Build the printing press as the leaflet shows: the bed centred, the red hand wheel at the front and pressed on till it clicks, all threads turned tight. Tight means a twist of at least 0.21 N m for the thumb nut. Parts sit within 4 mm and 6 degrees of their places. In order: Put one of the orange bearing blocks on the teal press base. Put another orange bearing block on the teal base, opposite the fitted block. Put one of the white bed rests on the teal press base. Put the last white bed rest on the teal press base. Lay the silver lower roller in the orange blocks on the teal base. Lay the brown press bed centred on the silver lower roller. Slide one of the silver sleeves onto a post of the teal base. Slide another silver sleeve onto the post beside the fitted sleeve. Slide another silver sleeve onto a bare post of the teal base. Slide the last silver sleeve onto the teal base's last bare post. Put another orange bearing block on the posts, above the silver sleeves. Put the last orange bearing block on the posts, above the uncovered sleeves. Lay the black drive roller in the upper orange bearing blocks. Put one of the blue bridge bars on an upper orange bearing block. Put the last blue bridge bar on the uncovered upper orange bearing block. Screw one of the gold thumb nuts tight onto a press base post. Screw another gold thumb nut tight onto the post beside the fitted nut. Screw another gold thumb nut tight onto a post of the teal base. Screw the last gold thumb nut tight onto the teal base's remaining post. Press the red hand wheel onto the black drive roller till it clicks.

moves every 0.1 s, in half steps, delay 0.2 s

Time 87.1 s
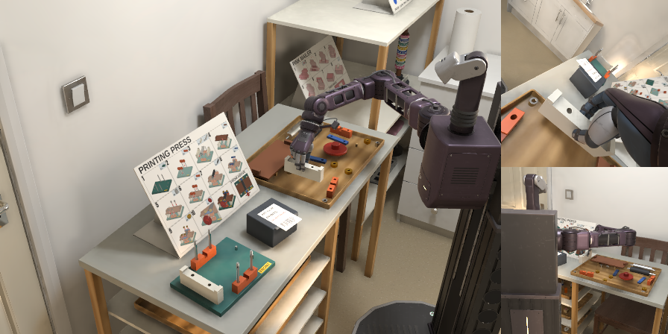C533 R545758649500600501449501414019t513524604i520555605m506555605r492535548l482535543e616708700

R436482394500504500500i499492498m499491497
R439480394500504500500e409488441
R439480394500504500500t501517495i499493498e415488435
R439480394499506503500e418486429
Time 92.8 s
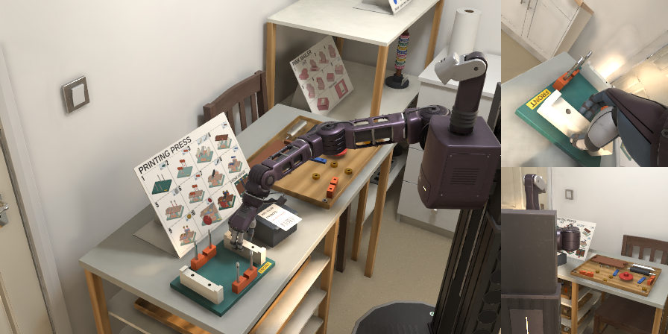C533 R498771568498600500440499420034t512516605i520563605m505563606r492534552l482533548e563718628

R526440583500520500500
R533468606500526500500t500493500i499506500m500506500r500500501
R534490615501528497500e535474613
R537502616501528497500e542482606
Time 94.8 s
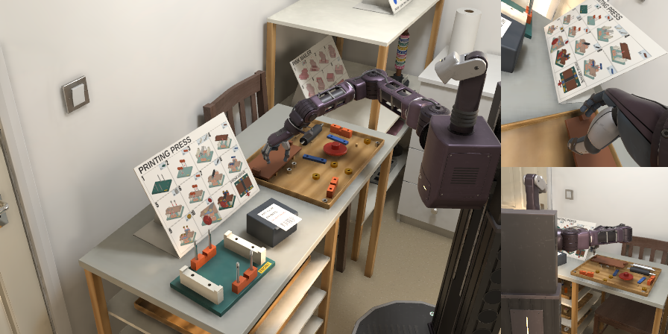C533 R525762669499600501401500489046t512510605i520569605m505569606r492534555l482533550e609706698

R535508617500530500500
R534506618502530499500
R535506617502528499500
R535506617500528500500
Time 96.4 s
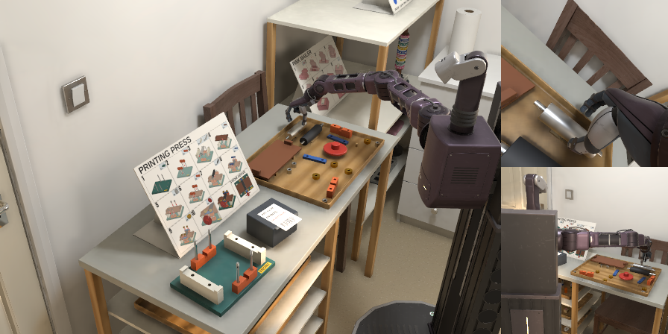C533 R548771750500600500416500554046t512510605i520569605m505569606r492534555l482533550e621709701

R501498497
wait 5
R501498494
R500498493
hold
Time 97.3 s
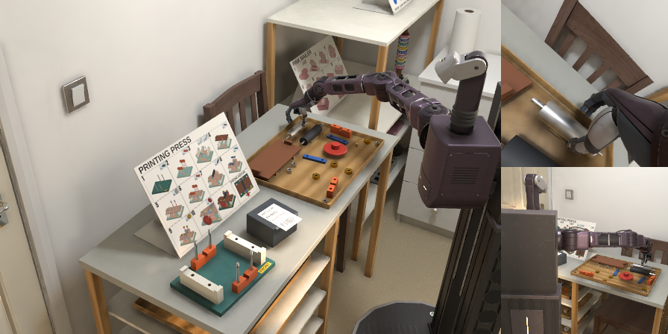C533 R548772751500600500416500554046t512510605i520569605m505569606r492534555l482533550e620710701

hold
hold
R501504497t500502500i500499500m500499499
R501510497501498502500t501507499i500497500m500497499r500500499l500500499
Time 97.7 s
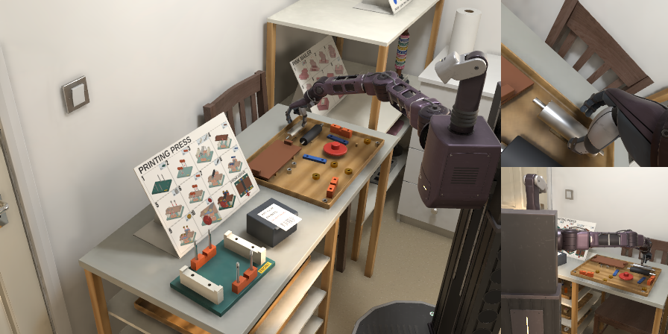C533 R548772750500600500416500555046t512510605i520569605m505569606r492534555l482533550e620710701

R500512496t500501500i500499500m500499500r500499500l500501500
R500512496500498500500
R501518494r500500501l500500501
R502528496t500499500
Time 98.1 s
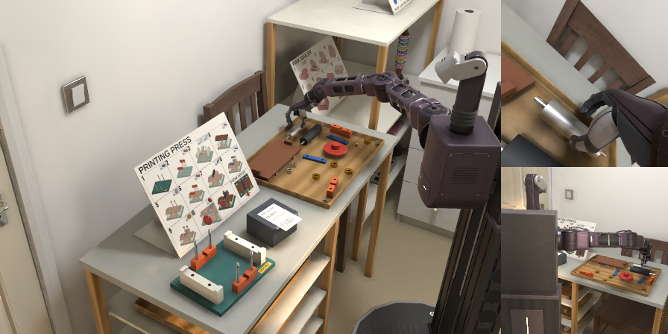C533 R547774750500600500416499554041t513513604i520567605m505567605r492534555l482533550e620710701

R501530497
R501524497t500505500i500495500m500495500
R499514498
R499508498t500505500m500495500
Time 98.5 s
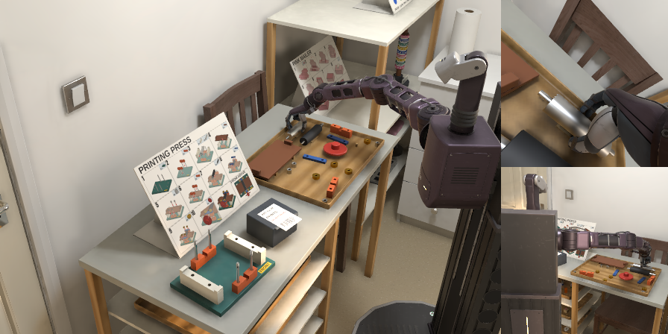C533 R547779750500600500415500553043t513511604i520567605m505567605r492534556l482533550e618712700

Rt500504500i500495500m500495500
Rt500501500m500495500
Rt500499500i500496500m500495500
R501498497t500506499i500498500m500497499r500500499l500500499
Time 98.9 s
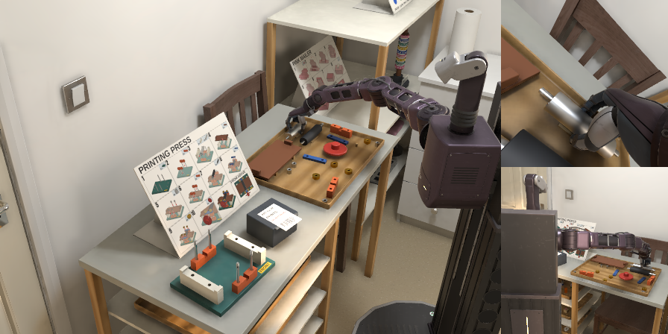C533 R547781750500600500415500553033t513516605i520561605m505561606r492534556l482533550e617714700

Rt501520495i499493498m500493497r500500498l500500498
Rt503531490i499488497m500488495r500500497
Rt503533488i498486496m500485494l501500498
Rt503533488i498484496m499484494r500500498l501500498
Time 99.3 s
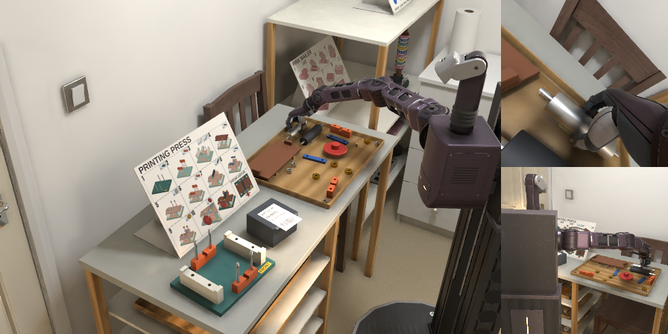C533 R547781750500600500415500553030t513517604i520560605m505560605r492534555l482533549e616714700

Rr500500498
Rr500500498l500500498
Rt504532488r500500498l500500498
R501494497
Rr499500498l500500498
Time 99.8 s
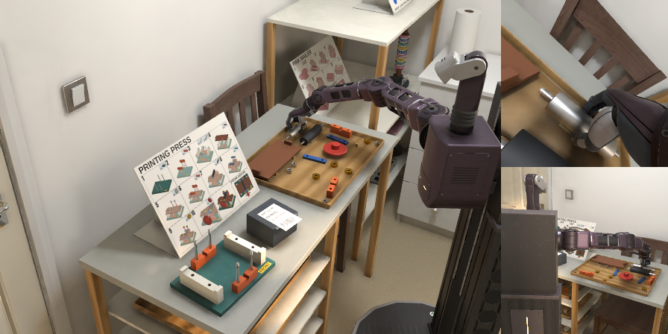C533 R547781750500600500415500553029t512518604i519559605m504559605r492534551l483533546e616714700

hold
R501494497r500500498l500501498
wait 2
R501480494r500501499l500501499
R500464488501498502500
R495438470501492502500
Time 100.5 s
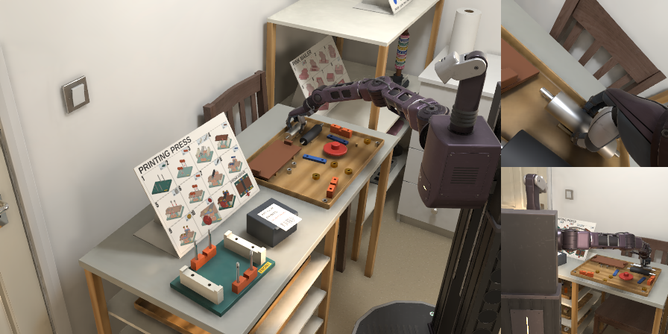C533 R547781750500600500415500553029t512518604i519559605m504559605r492534548l482534543e617713700

R489422445500484500500
R481426417500478500500i499484495r499501499l500501500
R477444399500472500500
R474462387500468500500
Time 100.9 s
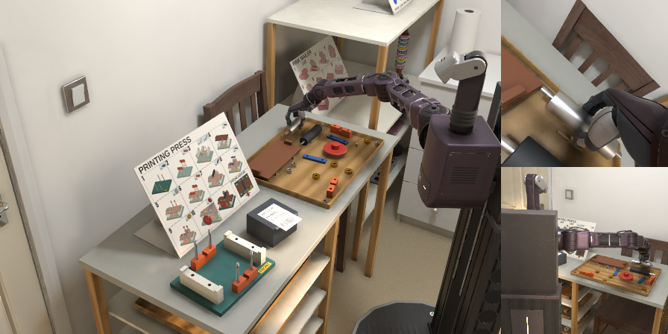C533 R546772746500600500413500549028t513519604i519559605m504559605r492534548l482535543e622709702

R475470384497468499500
R474474382497468499500
R474476382497466499500
R472476383500466500500t502531488r500501500
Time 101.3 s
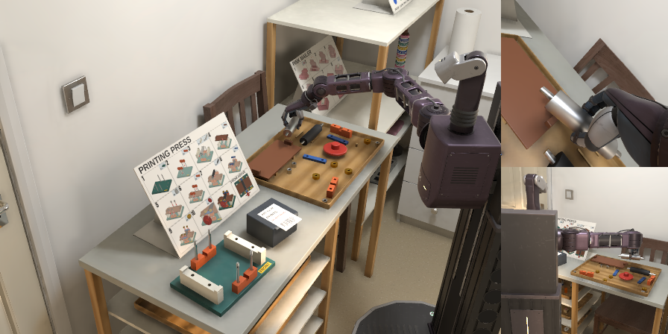C533 R542764726500600501405499532028t513519604i520559605m504559605r491535547l482535543e628707703

R473476385500466500500
R472474383500466500500
R473476385498468501500
R474478387498470501500
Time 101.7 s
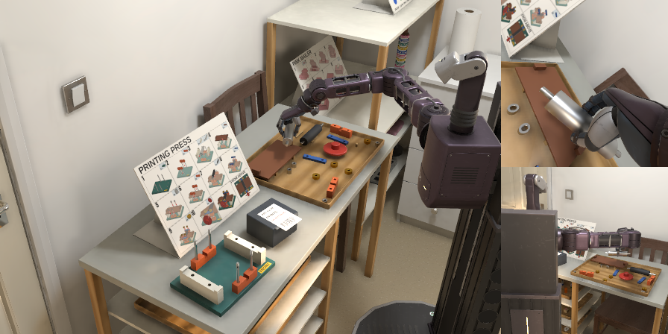C533 R536759704500600501401500510028t513519604i520559605m504559605r491536547l482535543e626706703

R476482390499472498500
R478486405499476498500
R482492422500482500500
R489498445
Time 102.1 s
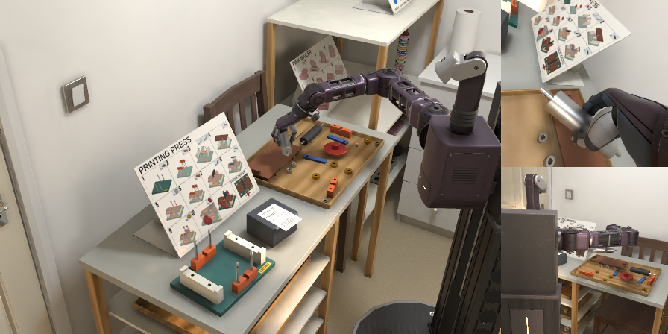C533 R532756683500600500401500490028t512519604i520559605m504559605r491536547l482535543e620706701

R495500465500496500500
R498500482
hold
R501496497498500501500
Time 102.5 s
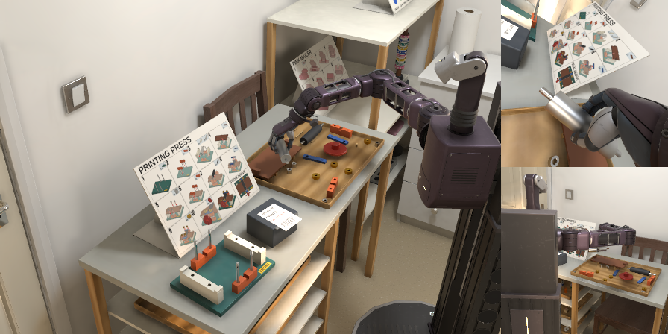C533 R529756672500600500402500482028t512519604i520559605m504559605r491536547l482535543e615707700

hold
hold
R503496498 B502503500
B507512500
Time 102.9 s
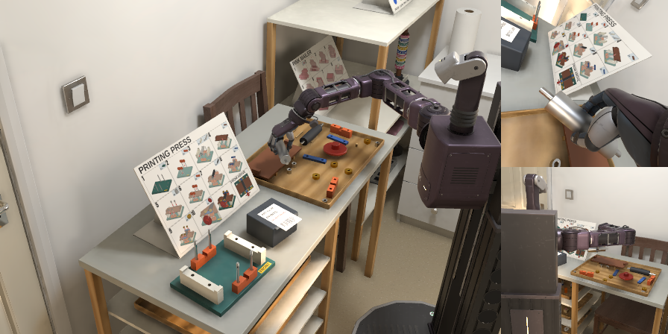C533 R529756671500600499402500481028t512519604i520559605m504559605r491536547l482535543e614707699

B513524499
B520536499
B526545499
B529552499
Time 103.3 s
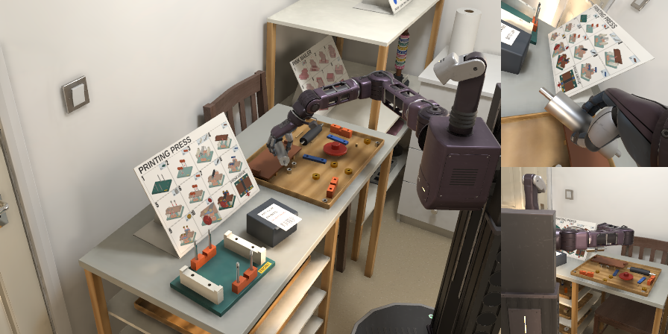C533 R526756665500600499402499482028t512519604i520559605m504559605r491536547l482535543e609707691

B531555499
B530553499
B528550499
B524542499
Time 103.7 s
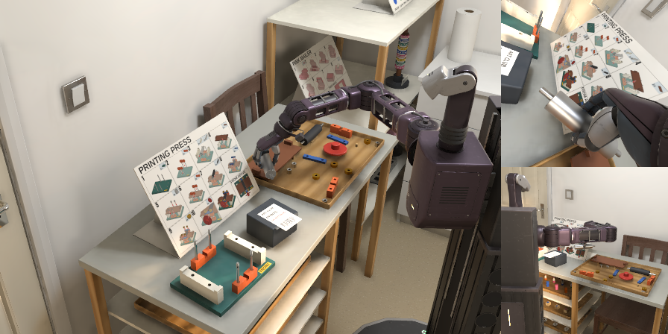C533 R514756646500600499402500482028t512519604i520559605m504559605r491536547l482535543e600707675

B519533499
B512521499
B505509500
hold
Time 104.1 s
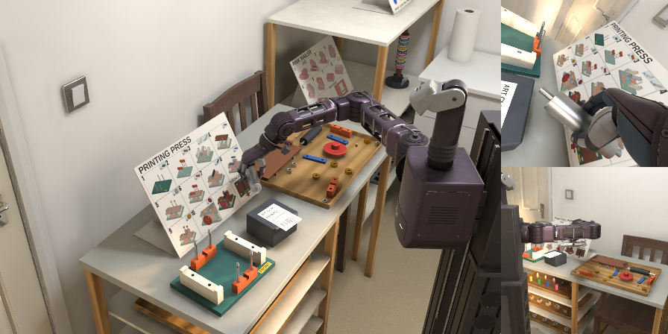C533 R503756628500600500402500482028t512519604i520559605m504559605r491536547l482535543e589707657

hold
hold
hold
hold
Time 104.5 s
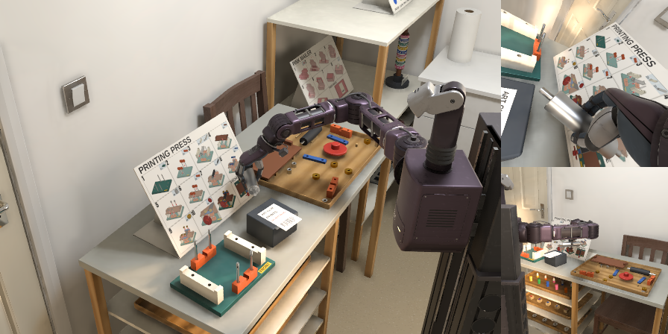C533 R502756627500600499402500482028t512519604i520559605m504559605r491536547l482535543e588707654

hold
hold
R497492480500498500500
R492486460500494500500
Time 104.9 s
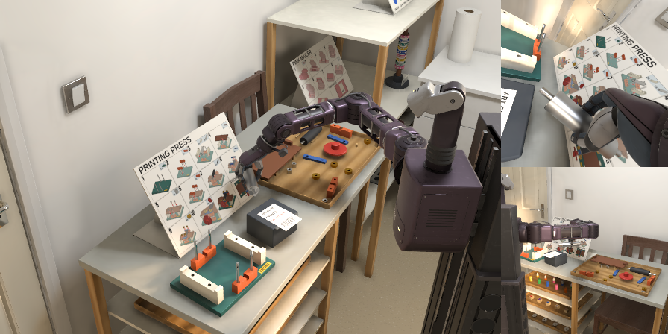C533 R502756626500600499402500482028t512519604i520559605m504559605r491536547l482535543e587707654

R484478425500486500500
R478474401500478500500
R474474382500470500500
R470472377501466502500
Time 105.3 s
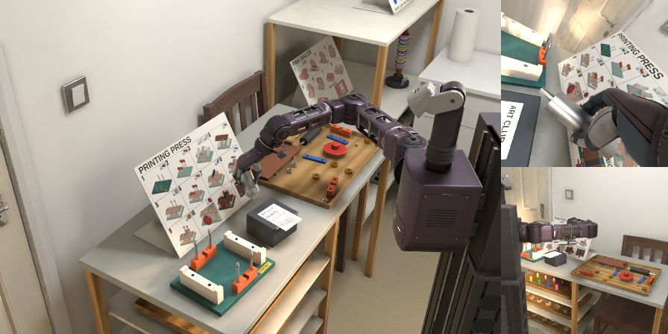C533 R500754617500600499403500476028t512519604i520559605m504559605r491536547l482535543e584707653

R470472377501464502500e425488459
R472472376500464500500
R472472376500464500500
R470474377500464500500
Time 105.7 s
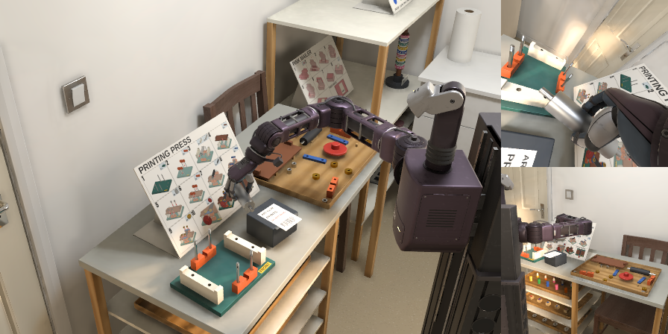C533 R494749594500600500410500455028t512519604i520559605m504559605r491536547l482535543e570706646

R471478374500464500500
R472486376500464500500
R473502378499466503500e435502423
R474524387499468503500e443512420
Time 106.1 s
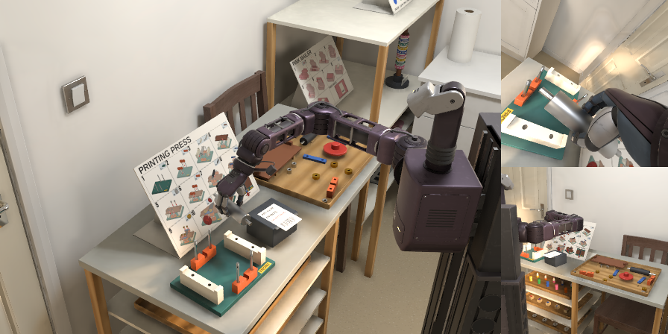C533 R488745568501600500426501433028t512519604i520559605m504559605r491536547l482535543e552704630

R481558413499474503500e460532436
R488588444500484500500e476550454
R496596474500492500500e492552476
R500586493t502531489i498484495e501546490
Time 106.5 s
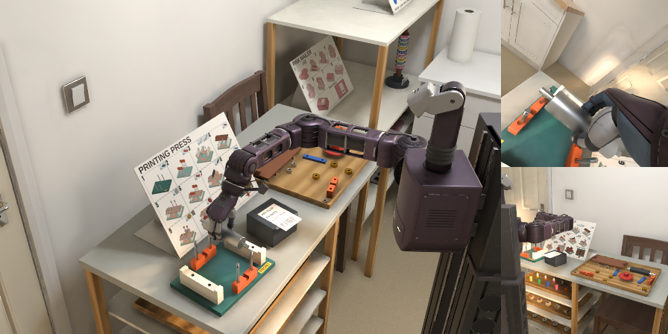C533 R484752551500600500438500422028t512519604i520559605m504559605r491536547l482535543e545707619

R503560501e502532496
R504538500e501520497
R502516499
hold
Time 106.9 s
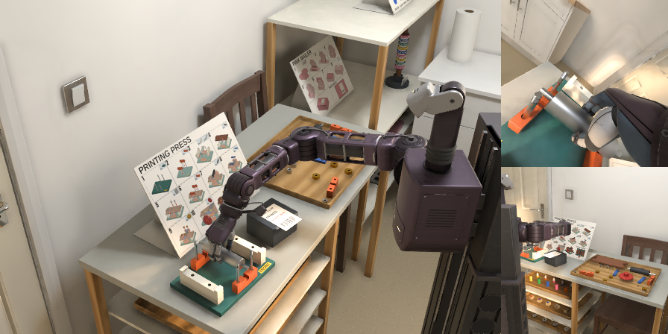C533 R484768549500600500440500420028t512519604i519559605m504559605r491536547l482535543e543716615

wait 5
R504498500
hold
hold
R502496499
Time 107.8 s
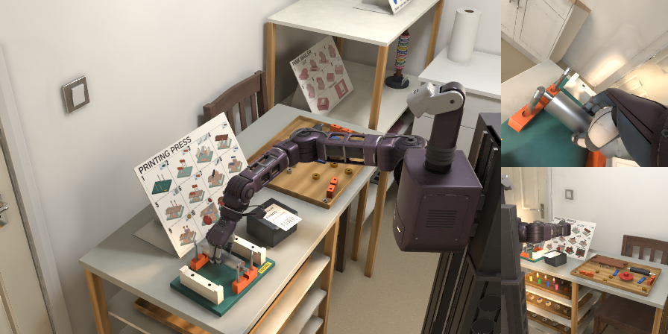C533 R484769549500600500440500420027t512519604i519559605m504559605r491536547l482535543e544717615

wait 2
R501498497500502500500
R500502496499502498500
R500504496
R502506496
R503508498
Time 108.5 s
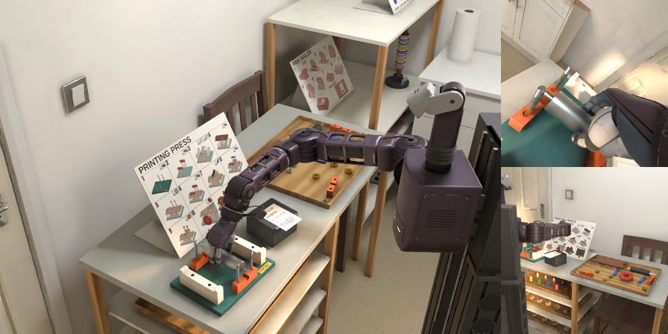C533 R483770549501600499439500421027t512519604i519559605m504559605r491536547l482535543e544718615

R503512498
R501514497
R501514497
R502512499
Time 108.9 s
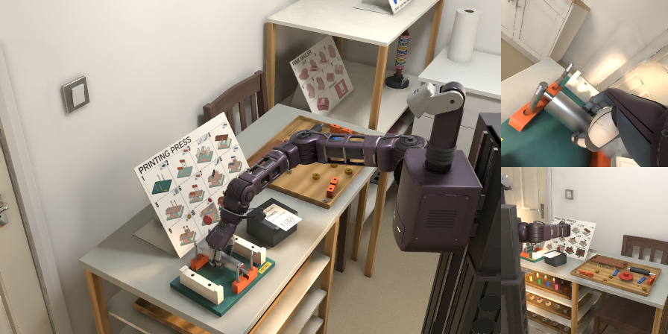C533 R484772549501600499439500421027t512519604i519559605m504559605r491536547l482535543e544719615

R503512498
R503512498
R503510498
R502504499
